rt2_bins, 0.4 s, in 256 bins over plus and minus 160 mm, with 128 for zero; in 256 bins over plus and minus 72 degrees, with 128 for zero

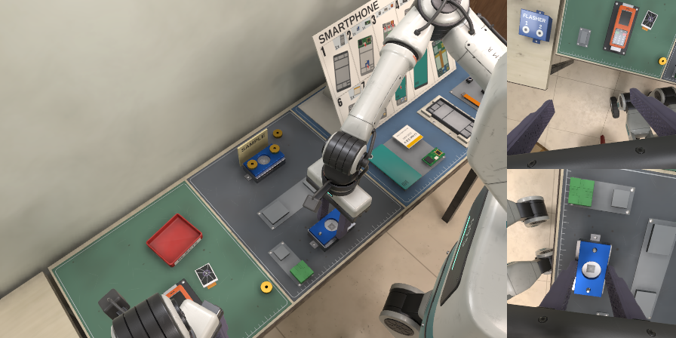R 369 -64 842, 0 0 -100, 93 -38 0, 47. L 413 356 1035, 0 0 -100, 0 -100 0, 128. Base. Camera 246 396 1743, 32 -47 -83, -87 -48 -6

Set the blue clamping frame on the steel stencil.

0 128 128 126 128 128 128 130 128 128 128 128 128 128 0 128 128 128
